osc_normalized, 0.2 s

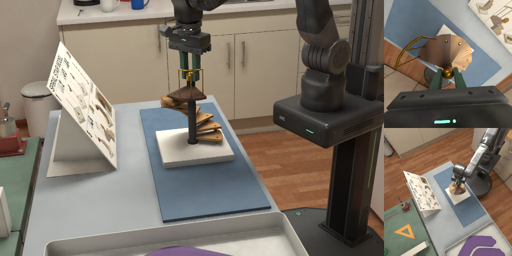R 572 -29 1100, 0 0 -100, 31 -95 0, 27. Base. Camera 1287 1057 1572, -49 -75 -44, -83 56 -3

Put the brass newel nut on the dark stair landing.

[0.003, 0.000, -0.004, 0.000, 0.000, 0.000, 0.33, 0.000, 0.000, 0.000]
